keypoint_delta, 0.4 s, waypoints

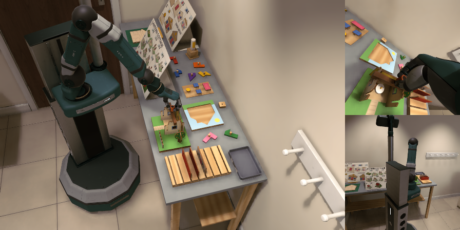R 14 1132 1015, 4 100 -7, 100 -5 -6, 9, tips 16 35 125, 21 59 125, 4 60 125. Base. Camera 2072, 1 76 65, 100 -1 0

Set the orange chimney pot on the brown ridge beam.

R500504500509499500491500501t499506498i500498499m500496498 B500500500
